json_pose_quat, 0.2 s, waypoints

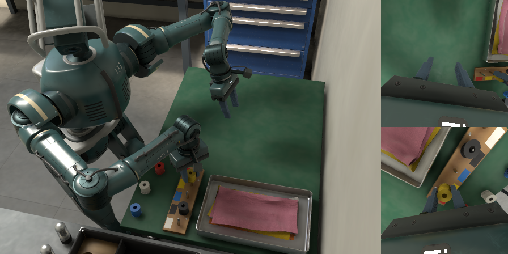R 421 21 66, 0 0 -100, -34 -94 0, 31. L 402 269 153, 26 4 -96, 18 -98 1, 54. Base. Camera 967 -572 1076, -47 53 -70, 78 62 -6
{"right": {"position": [0.421, 0.021, 0.066], "rotation": [0.002, 0.985, -0.171, 0.000], "gripper": 0.031}, "left": {"position": [0.402, 0.269, 0.153], "rotation": [0.009, -0.987, -0.088, -0.133], "gripper": 0.054}, "base": [0.000, 0.000, 0.000]}

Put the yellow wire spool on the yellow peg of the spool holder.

{"right": {"position": [0.421, 0.021, 0.059], "gripper": 0.027}}
